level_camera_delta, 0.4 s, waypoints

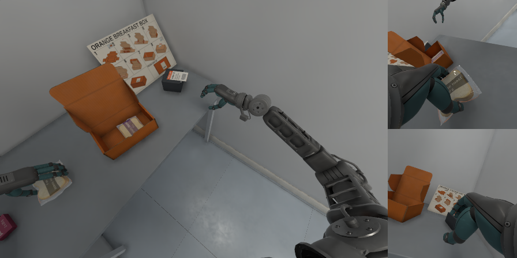R 62 491 426, -64 74 19, -54 -61 58, 50, tips 15 14 124, 21 79 125, 4 79 126, -13 80 121. L -547 546 73, -8 100 3, -75 -4 -66, 87, tips 20 -14 125, 21 -116 119, 4 -115 120, -12 -115 117. Base. Camera 1435, 0 87 49, 100 0 0

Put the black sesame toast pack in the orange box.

R500500500500500500501t500500500i500500500m500500500r500501500 L575468533502495499485t500497499i500502500m500501500r500501500 B500500500
